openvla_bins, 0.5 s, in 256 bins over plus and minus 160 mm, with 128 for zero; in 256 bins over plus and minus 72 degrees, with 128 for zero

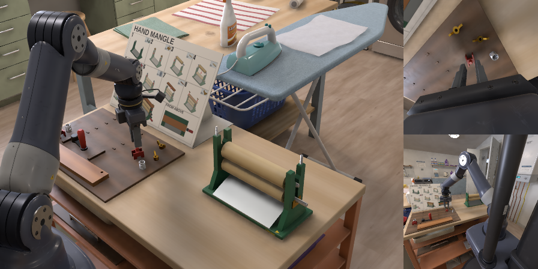R -192 17 1440, 5 83 55, 41 49 -77, 22. Base. Camera 860, -4 -84 -55

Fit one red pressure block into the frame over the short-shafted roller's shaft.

128 141 136 128 128 128 52 128 128 128
